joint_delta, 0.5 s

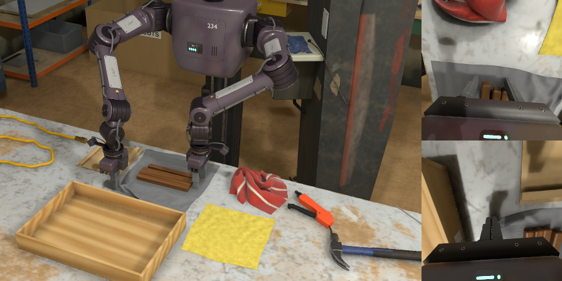R joints 91 13 -127 61 -57 17 54, 584 -134 27, 0 0 -100, -100 0 0, 2. L joints 90 27 -121 99 -60 -4 72, 434 116 18, -1 0 -100, 100 2 -1, 58. Torso joints 759. Base. Camera 1833 669 1114, -80 -29 -53, -37 93 3

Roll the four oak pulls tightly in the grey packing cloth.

R500500500500500500500501 L491467513482490502518500 B500500500
